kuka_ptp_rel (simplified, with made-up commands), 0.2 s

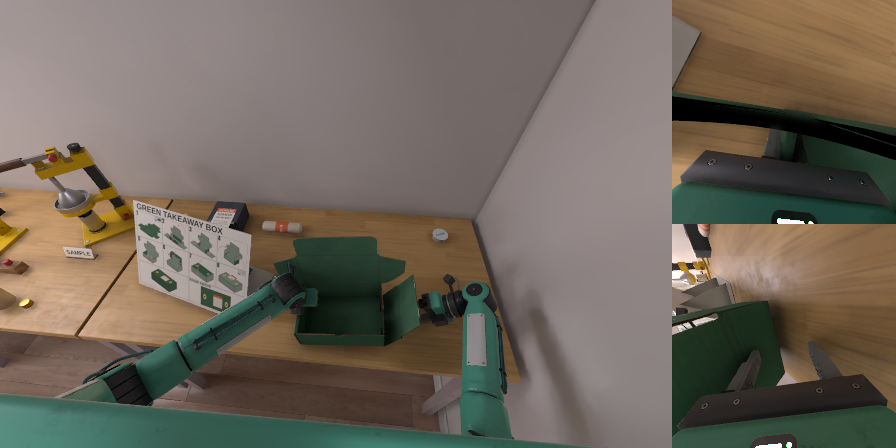R joints 9 -1 16 76 50 -101 -14, 503 -175 935, -2 82 -57, 1 -57 -82, 70. L joints 19 25 -51 90 20 -66 50, 538 134 903, 33 -10 -94, 2 -99 11, 9. Torso joints 942. Base. Camera 133 6 1732, 67 5 -74, 7 -100 0

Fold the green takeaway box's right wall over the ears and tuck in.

R: PTP_REL {A1 0.07, A2 -0.81, A3 0.50, A4 1.17, A5 -0.78, A6 -0.88, A7 0.58}
R: GRIP(70.0)
L: PTP_REL {A1 0.46, A2 -0.52, A3 -0.67, A4 0.00, A5 -1.50, A6 -1.86, A7 0.43}
L: GRIP(0.0)
